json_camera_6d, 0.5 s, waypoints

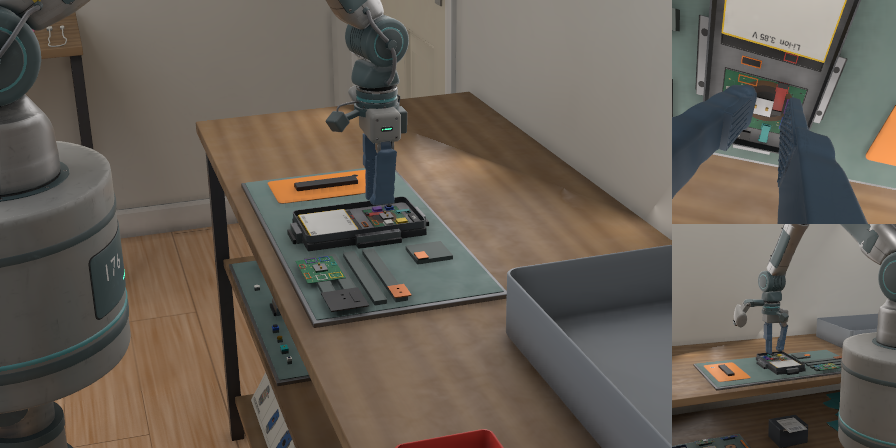R 65 -50 1778, 1 92 39, -22 -38 90, 25. Base. Camera 706, -4 -92 -39
{"arm": {"position": [0.065, -0.050, 1.778], "rotation": [-0.975, 0.101, -0.199, -0.223, -0.381, 0.897], "gripper": 0.025}, "base": [0.000, 0.000, 0.000]}

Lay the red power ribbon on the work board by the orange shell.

{"arm": {"position": [0.073, -0.054, 1.778], "rotation": [-0.900, -0.429, 0.077, 0.269, -0.408, 0.873], "gripper": 0.036}, "base": [0.000, 0.000, 0.000]}
